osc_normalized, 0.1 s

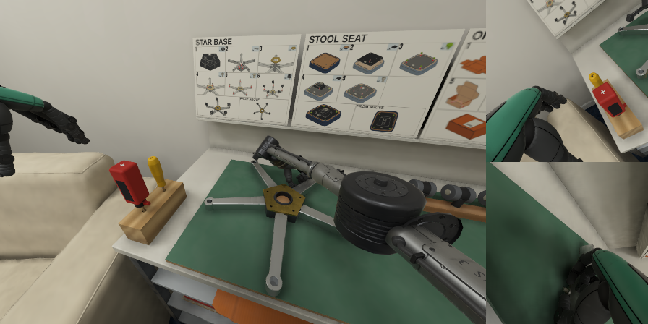R 664 -219 13, -39 -34 -86, 61 -79 4, 7, tips 18 31 107, 18 63 108, 6 43 74, -10 40 66, -21 39 60. L 458 364 285, 0 -1 -100, -98 20 0, 96, tips 15 12 123, 21 -106 124, 4 -106 125, -13 -107 122, -28 -104 102. Base. Head 0 20. Camera 193 1 433, 84 0 -54, 0 -100 0

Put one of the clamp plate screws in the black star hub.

[-0.001, 0.000, -0.006, 0.000, 0.000, 0.000, 0.84, 0.000, 0.000, 0.000, 0.000, 0.000, 0.000, 0.000, 0.000, 0.000, 0.000, 0.000, 0.000, 0.000, 0.000, 0.000, 0.000, 0.000, 0.000, 0.000, 0.000, 0.000, -1.00, 0.000, 0.000, 0.000, 0.000, 0.000, 0.000, 0.000, 0.000, 0.000, 0.000, 0.000, 0.000, 0.000, 0.000, 0.000, 0.000, 0.000, 0.000, 0.000, 0.000]
